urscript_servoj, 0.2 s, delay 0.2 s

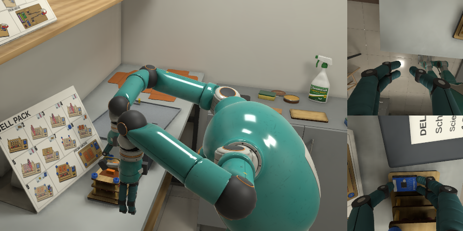R joints 121 46 -79 102 101 -87 -86, 460 -18 36, -2 1 -100, -98 20 2, 45, tips 0 -31 145, 12 31 146, -12 31 146. L joints 114 115 -62 119 -63 103 -58, 360 392 171, 0 0 -100, -8 -100 0, 17, tips 0 18 145, 12 -17 146, -12 -17 147. Torso joints 381. Base. Camera 229 1321 858, 3 -91 -41, -100 -6 6
servoj([2.1146, 0.8026, -1.3791, 1.7877, 1.7574, -1.5105, -1.4928]) # right
rq_move(163) # right
set_thumb([0.000, -0.031, 0.145]) # right
set_index([0.012, 0.031, 0.146]) # right
set_middle([-0.012, 0.031, 0.146]) # right
servoj([1.9854, 2.0055, -1.0830, 2.0837, -1.0951, 1.8047, -1.0200]) # left
rq_move(220) # left
set_thumb([0.000, 0.018, 0.145]) # left
set_index([0.012, -0.017, 0.146]) # left
set_middle([-0.012, -0.017, 0.147]) # left
set_torso([0.381])
set_base([0.000, 0.000, 0.0000])

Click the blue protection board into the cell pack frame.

servoj([2.1158, 0.8039, -1.3767, 1.7871, 1.7615, -1.5131, -1.4959]) # right
rq_move(150) # right
set_thumb([0.000, -0.036, 0.146]) # right
set_index([0.012, 0.034, 0.147]) # right
set_middle([-0.012, 0.035, 0.147]) # right
rq_move(219) # left
set_middle([-0.012, -0.016, 0.147]) # left
